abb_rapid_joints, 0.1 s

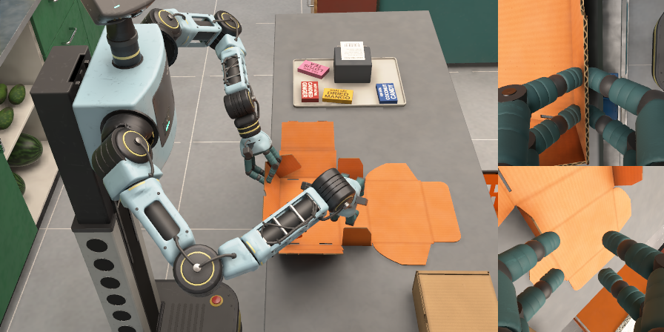R joints 46 47 -43 98 84 -70 -35, 543 -143 1042, 24 59 -77, 27 72 64, 33, tips 19 -24 131, 19 25 131, -19 23 131, -19 -24 131. L joints 48 54 -87 135 33 -63 80, 346 67 916, 32 -35 -88, -93 5 -36, 0, tips 18 8 128, 19 -5 127, -19 -5 127, -19 7 128. Torso joints 785. Base. Camera 405 -1112 2070, -7 73 -68, 100 4 -5
T_ROB_R: MoveAbsJ [46.3,47.2,-42.9,97.9,84.2,-70.4,-34.8], vmax, fine, tool0;
T_ROB_R: g_MoveTo 33.4;
T_ROB_R: Set_thumb [18.6,-24.5,131.0];
T_ROB_R: Set_index [18.6,25.1,131.3];
T_ROB_R: Set_middle [-18.6,23.5,130.9];
T_ROB_R: Set_ring [-18.6,-23.5,131.1];
T_ROB_L: MoveAbsJ [48.1,53.7,-86.8,134.8,33.1,-62.8,80.3], vmax, fine, tool0;
T_ROB_L: g_MoveTo 0.0;
T_ROB_L: Set_thumb [18.2,8.2,127.7];
T_ROB_L: Set_index [18.6,-4.5,126.8];
T_ROB_L: Set_middle [-18.6,-5.4,127.0];
T_ROB_L: Set_ring [-18.6,7.1,127.7];
Set_torso [785.3];
Set_base [0.0,0.0,0.0];

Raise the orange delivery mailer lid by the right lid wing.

T_ROB_R: MoveAbsJ [43.9,45.6,-41.2,88.3,83.3,-63.1,-37.9], vmax, fine, tool0;
T_ROB_R: g_MoveTo 20.1;
T_ROB_R: Set_thumb [18.6,-20.8,130.0];
T_ROB_R: Set_index [18.6,18.4,129.7];
T_ROB_R: Set_middle [-18.6,18.7,129.4];
T_ROB_R: Set_ring [-18.6,-18.6,129.6];
T_ROB_L: MoveAbsJ [48.1,53.7,-86.9,134.6,33.3,-62.6,80.1], vmax, fine, tool0;
T_ROB_L: Set_thumb [18.1,-8.5,117.5];
T_ROB_L: Set_index [18.6,20.1,109.1];
T_ROB_L: Set_middle [-17.6,20.7,109.0];
T_ROB_L: Set_ring [-18.6,-24.8,102.7];
Set_base [0.0,0.1,0.0];
